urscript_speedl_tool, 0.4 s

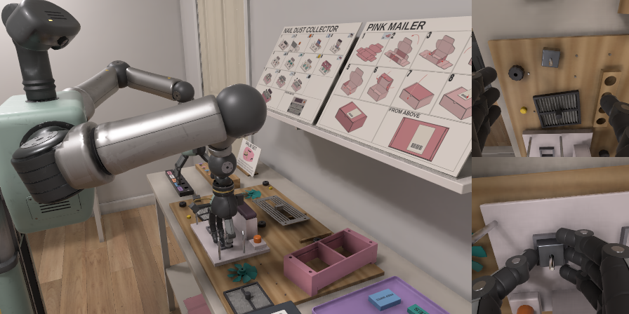R -55 565 925, -2 100 1, -38 -2 93, 27, tips 0 -22 146, 23 15 146, 0 23 148, -23 16 146. L -169 499 1250, 3 99 -10, 96 0 26, 109, tips 0 64 145, 23 -63 147, 0 -62 147, -23 -63 147. Base. Camera 614, -1 32 95, 100 4 0

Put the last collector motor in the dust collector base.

speedl(in_tool([0.001, 0.001, -0.024, 0.00, 0.00, 0.00]), a=5) # right
rq_move(172) # right
set_thumb([0.000, -0.024, -0.002]) # right
set_index([0.000, 0.030, 0.000]) # right
set_middle([0.000, 0.022, -0.002]) # right
set_ring([0.000, 0.029, 0.000]) # right
speedl(in_tool([0.045, -0.005, 0.109, 0.00, 0.21, 0.18]), a=5) # left
rq_move(84) # left
set_thumb([0.000, -0.015, 0.001]) # left
set_index([0.000, 0.033, 0.000]) # left
set_middle([0.000, 0.033, 0.000]) # left
set_ring([0.000, 0.034, 0.000]) # left
set_base([0.000, 0.000, 0.000])
